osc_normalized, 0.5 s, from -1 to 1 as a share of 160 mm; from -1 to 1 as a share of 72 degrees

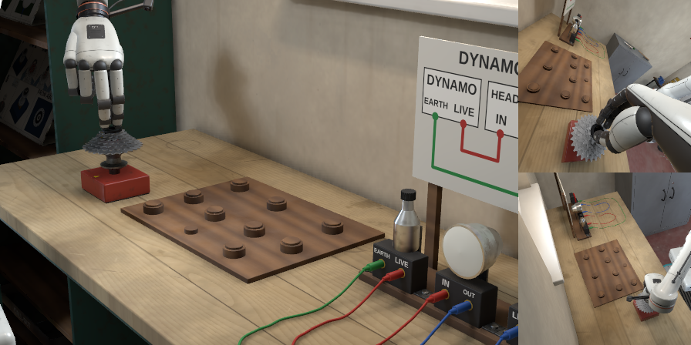R 466 299 158, 0 0 -100, -26 -96 0, 14, tips 24 48 177, 33 83 178, 9 84 179, -14 57 94, -31 55 85. Camera 16 -1311 581, 41 86 -31, 90 -43 -1

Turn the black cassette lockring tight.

[-0.001, -0.006, -0.005, 0.000, 0.001, 0.111, 0.63, -0.018, -0.045, -0.003, 0.000, 0.049, 0.000, 0.001, 0.047, 0.001, 0.000, 0.000, 0.000, 0.000, 0.000, 0.000]
